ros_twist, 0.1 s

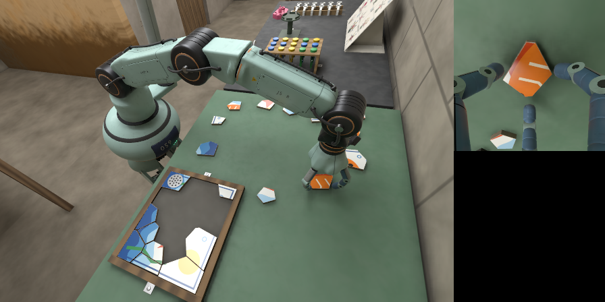R 658 86 30, 0 0 -100, 58 -82 0, 68, tips 0 -42 147, 36 21 147, -36 21 147. Base. Camera 696 -305 596, -46 46 -76, 80 58 -14

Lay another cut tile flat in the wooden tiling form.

twist: {linear: {x: -0.001, y: -0.001, z: -0.045}, angular: {x: 0.00, y: 0.00, z: 0.00}}
gripper: {position: 0.068}
thumb: {thumb_x: 0.000, thumb_y: 0.000, thumb_z: 0.000}
index: {index_x: 0.000, index_y: 0.000, index_z: 0.000}
middle: {middle_x: 0.000, middle_y: 0.000, middle_z: 0.000}
cmd_vel: {linear: {x: 0.000, y: 0.000}, angular: {z: 0.00}}
